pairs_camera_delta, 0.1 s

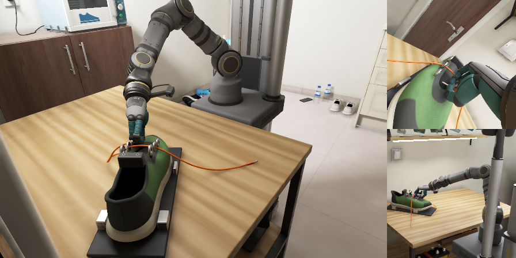R -121 39 560, 3 99 12, -2 12 -99, 0, tips 15 32 90, 16 46 91, 5 38 53. Base. Camera 1193, -4 -87 -48

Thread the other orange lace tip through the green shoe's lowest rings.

position x=+6 y=-1 z=-1 rotation rx=+0.1 ry=+4.8 rz=-5.0 thumb thumb_x=+0 thumb_y=+2 thumb_z=-1 index index_x=+0 index_y=-1 index_z=+0 middle middle_x=+0 middle_y=-1 middle_z=+2 | base forward=+0 left=+0 turn_left=+0.0
